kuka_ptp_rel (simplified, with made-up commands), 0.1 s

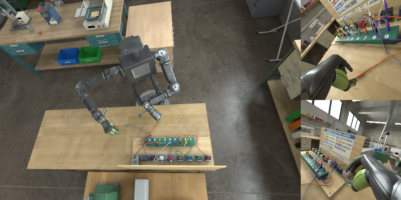R joints 91 94 -101 109 122 -13 -11, 494 -383 225, 42 46 -78, 88 0 47, 24, tips 15 27 124, 24 66 125, 6 67 125, -10 40 66, -22 39 59. L joints 63 2 -82 88 26 -108 105, 481 -42 58, 1 0 -100, -86 -50 -1, 12, tips 15 -27 124, 15 -66 125, 6 -44 74, -10 -40 66, -21 -39 59. Torso joints 469. Base. Camera 993 -81 1492, -46 4 -89, 36 92 -15

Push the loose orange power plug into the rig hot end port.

R: PTP_REL {A1 0.04, A2 0.01, A3 -0.05, A4 -0.05, A5 0.21, A6 -0.02, A7 -0.21}
L: PTP_REL {A1 -0.03, A2 -0.12, A3 -0.03, A4 -0.17, A5 -0.04, A6 0.05, A7 0.00}
L: GRIP(12.4)
